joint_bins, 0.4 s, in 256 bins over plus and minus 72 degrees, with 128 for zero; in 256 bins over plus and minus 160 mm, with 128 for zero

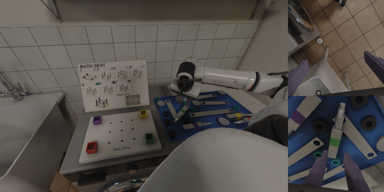R joints 105 102 -109 122 -119 94 -76, 308 -571 100, 5 -42 -90, 99 10 1, 36. L joints 117 52 -90 107 -67 105 -93, 400 240 286, 0 0 -100, -48 88 0, 128. Torso joints 388. Base. Head -46 37. Camera 131 -62 521, 56 -57 -60, -72 -70 0

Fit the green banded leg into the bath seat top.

126 128 126 130 123 128 134 72 128 128 128 128 128 128 128 255 128 128 128 128 128 128
